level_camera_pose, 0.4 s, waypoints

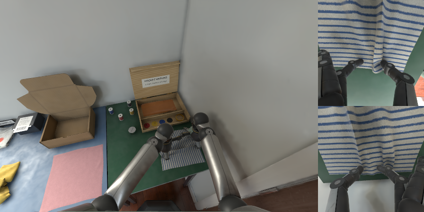R 216 772 372, 5 100 -1, -24 2 97, 31, tips 0 -27 145, 23 103 129, 0 22 146, -23 98 133. L 30 772 312, 1 100 0, 25 0 -97, 40, tips 0 32 145, 23 -98 133, 0 -26 147, -23 -102 129. Base. Head 0 49. Camera 790, 0 76 65, 100 0 0
R554693343505600499476502597031t500500500i500500500m500500500r500500500 L508693328501600500525500403040t500500500i500500500m500500500r500500500 B500500500 E500500

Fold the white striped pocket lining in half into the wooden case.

R554693344505600499477502597023t500502499m500494500r500505495 L507693329501600500524500403022t500498500i500495496m500508500r500499499 E499500
